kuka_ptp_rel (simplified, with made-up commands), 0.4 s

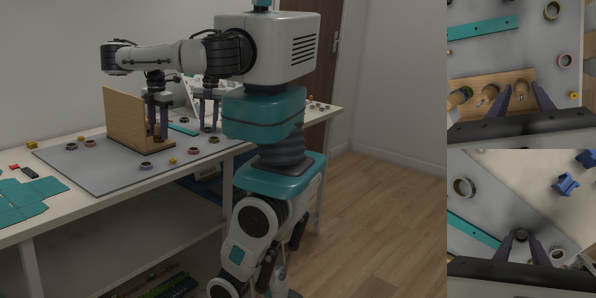R joints 93 55 -119 107 -87 58 122, 405 -235 825, -5 17 -98, -95 -30 0, 41. L joints 85 10 -100 81 86 -78 150, 465 2 857, 0 0 -100, -98 21 0, 56. Torso joints 388. Base. Camera -456 1039 1359, 49 -79 -38, -85 -53 2

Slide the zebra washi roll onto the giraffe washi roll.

R: PTP_REL {A1 0.00, A2 0.03, A3 0.00, A4 0.05, A5 -0.01, A6 0.01, A7 0.02}
R: GRIP(37.7)
L: PTP_REL {A1 2.03, A2 0.57, A3 1.75, A4 1.38, A5 1.48, A6 -2.36, A7 0.37}
